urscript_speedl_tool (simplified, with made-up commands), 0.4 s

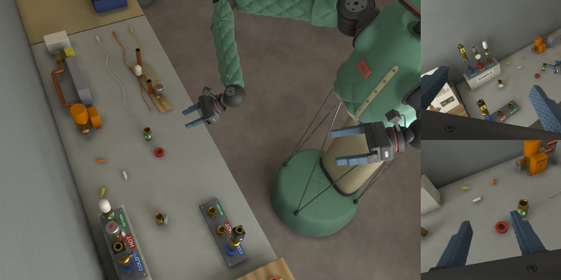R -10 1278 860, -84 51 -18, -21 0 98, 53. L 386 862 511, -92 38 2, 18 37 91, 110. Base. Camera 1523, 5 86 51, 100 -6 0

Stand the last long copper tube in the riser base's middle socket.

right: speedl(in_tool([0.007, 0.255, 0.073, -0.09, 0.00, 0.05]), a=5)
right: rq_move(133)
left: speedl(in_tool([0.001, 0.001, 0.000, 0.00, 0.00, 0.00]), a=5)
left: rq_move(0)
set_base([0.000, 0.000, 0.000])
